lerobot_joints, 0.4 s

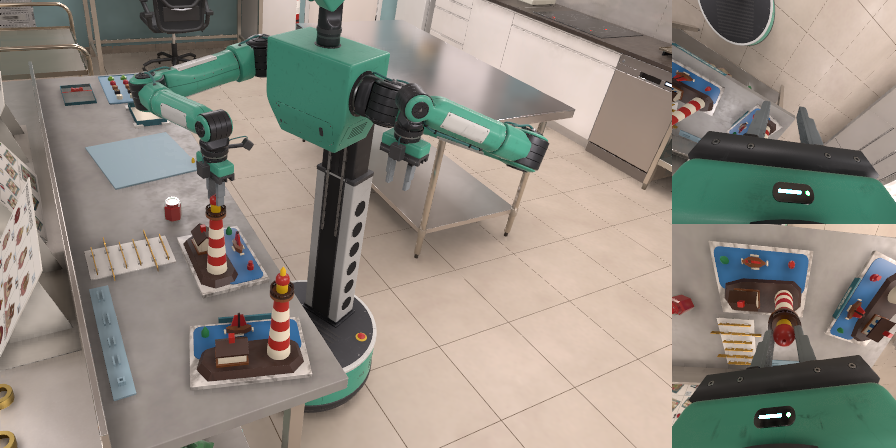R joints 82 13 -81 95 -97 97 -89, 541 45 275, 1 1 -100, 17 99 1, 30. L joints 106 100 -78 135 -71 111 -142, 306 451 410, 0 -2 -100, 1 100 -2, 40. Torso joints 809. Base. Camera 1384 1017 1085, -68 -47 -56, -62 78 10
{"right_j1.pos": 82.4, "right_j2.pos": 12.7, "right_j3.pos": -81.5, "right_j4.pos": 95.1, "right_j5.pos": -97.3, "right_j6.pos": 96.8, "right_j7.pos": -88.7, "right_grip.pos": 28, "left_j1.pos": 105.8, "left_j2.pos": 100.0, "left_j3.pos": -77.8, "left_j4.pos": 134.6, "left_j5.pos": -70.8, "left_j6.pos": 110.8, "left_j7.pos": -142.5, "left_grip.pos": 36, "t1.pos": 808.9, "forward.pos": 0.0, "left.pos": 0.0, "turn_left.pos": 0.0}

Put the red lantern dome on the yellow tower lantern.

{"right_j1.pos": 82.3, "right_j2.pos": 12.7, "right_j3.pos": -81.6, "right_j4.pos": 95.1, "right_j5.pos": -97.4, "right_j6.pos": 96.8, "right_j7.pos": -88.7, "right_grip.pos": 43, "left_j1.pos": 105.9, "left_j2.pos": 100.0, "left_j3.pos": -77.8, "left_j4.pos": 134.6, "left_j5.pos": -70.7, "left_j6.pos": 110.8, "left_j7.pos": -142.4, "left_grip.pos": 36, "t1.pos": 808.8, "forward.pos": 0.0, "left.pos": 0.1, "turn_left.pos": 0.0}
